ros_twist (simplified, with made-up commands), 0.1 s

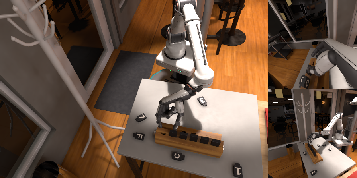R 727 291 1007, 73 24 -63, 30 -95 -1, 29, tips 15 31 176, 22 101 178, 9 62 105, -14 57 94, -30 56 85. Base. Camera 1115 496 1900, -44 -42 -79, -56 82 -13

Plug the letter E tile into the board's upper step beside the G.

twist: {linear: {x: -0.090, y: -0.018, z: 0.027}, angular: {x: 0.08, y: 0.14, z: -0.01}}
gripper: {position: 0.031}
thumb: {thumb_x: 0.039, thumb_y: 0.013, thumb_z: 0.000}
index: {index_x: 0.000, index_y: 0.000, index_z: 0.000}
middle: {middle_x: 0.000, middle_y: 0.000, middle_z: 0.000}
ring: {ring_x: 0.000, ring_y: 0.000, ring_z: 0.000}
little: {little_x: 0.000, little_y: 0.000, little_z: 0.000}
cmd_vel: {linear: {x: 0.000, y: 0.000}, angular: {z: 0.00}}
